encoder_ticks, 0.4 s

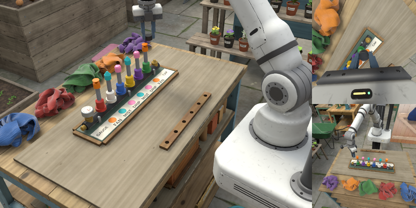R joints 14 39 78 0 62 28, 670 -151 201, 0 0 -100, -68 -74 -1, 27. Torso joints 537. Base. Camera -104 746 752, 51 -61 -61, -78 -62 -4
2207,2496,2938,2052,2756,2372,27,537,0,0,2048

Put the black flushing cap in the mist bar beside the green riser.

2232,2565,2967,2047,2660,2222,0,537,0,0,2048
